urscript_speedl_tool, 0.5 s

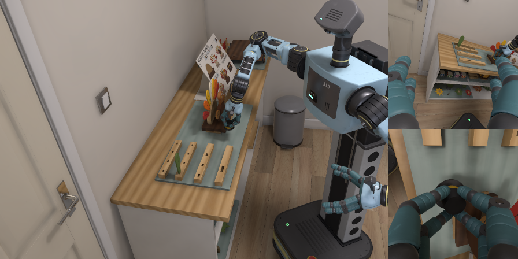R 75 1005 1433, -26 96 7, -93 -27 26, 8, tips 19 -11 130, 19 13 131, -19 7 130, -19 -7 130. L 338 803 758, -83 23 50, 41 -35 84, 112, tips 19 66 131, 19 -66 131, -19 -66 131, -19 66 131. Base. Camera 1125, -6 58 81, 100 10 0

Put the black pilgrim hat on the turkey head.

speedl(in_tool([-0.122, 0.104, -0.151, 0.11, -0.01, 0.01]), a=5) # right
rq_move(255) # right
set_thumb([0.000, 0.000, 0.000]) # right
set_index([0.002, 0.001, -0.001]) # right
set_middle([0.000, 0.000, 0.000]) # right
set_ring([0.000, 0.000, 0.000]) # right
speedl(in_tool([0.000, 0.001, 0.000, 0.00, 0.00, 0.00]), a=5) # left
rq_move(0) # left
set_thumb([0.000, 0.000, 0.000]) # left
set_index([0.000, 0.000, 0.000]) # left
set_middle([0.000, 0.000, 0.000]) # left
set_ring([0.000, 0.000, 0.000]) # left
set_base([0.000, 0.000, 0.000])
